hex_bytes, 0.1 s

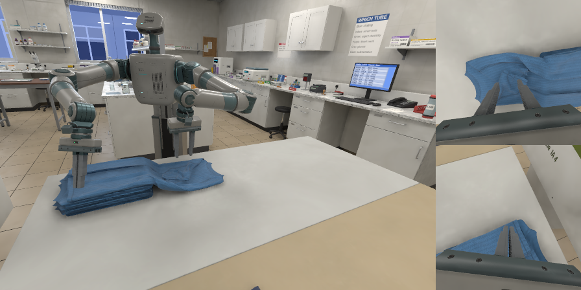R -484 442 648, -2 93 -37, -100 1 8, 4. L -135 394 841, -7 99 15, -91 0 -42, 50. Base. Camera 555, 1 38 92, 100 -4 0

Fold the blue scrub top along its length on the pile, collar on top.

80281C86B800800800F1B8008008008008008009B1800800800
